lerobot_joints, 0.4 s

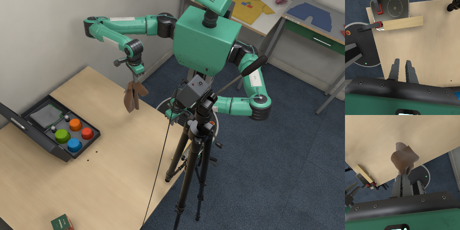R joints 88 57 -69 127 -80 102 101, 446 -233 353, 3 6 -100, -49 -87 -6, 2. L joints 100 24 -106 109 -85 75 -32, 505 39 222, 0 -1 -100, 91 -42 0, 16. Torso joints 622. Base. Camera 1294 264 1418, -56 -17 -81, -43 90 11
{"right_j1.pos": 87.8, "right_j2.pos": 56.8, "right_j3.pos": -69.4, "right_j4.pos": 127.2, "right_j5.pos": -80.1, "right_j6.pos": 101.9, "right_j7.pos": 101.0, "right_grip.pos": 2, "left_j1.pos": 100.2, "left_j2.pos": 24.1, "left_j3.pos": -106.3, "left_j4.pos": 109.1, "left_j5.pos": -85.0, "left_j6.pos": 75.0, "left_j7.pos": -32.0, "left_grip.pos": 14, "t1.pos": 621.6, "forward.pos": 0.0, "left.pos": 0.0, "turn_left.pos": 0.0}

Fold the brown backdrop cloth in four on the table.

{"right_j1.pos": 87.8, "right_j2.pos": 56.8, "right_j3.pos": -69.4, "right_j4.pos": 127.2, "right_j5.pos": -80.1, "right_j6.pos": 101.9, "right_j7.pos": 101.0, "right_grip.pos": 1, "left_j1.pos": 100.2, "left_j2.pos": 24.1, "left_j3.pos": -106.3, "left_j4.pos": 109.1, "left_j5.pos": -85.0, "left_j6.pos": 75.0, "left_j7.pos": -32.0, "left_grip.pos": 14, "t1.pos": 621.6, "forward.pos": 0.1, "left.pos": -0.1, "turn_left.pos": 0.0}
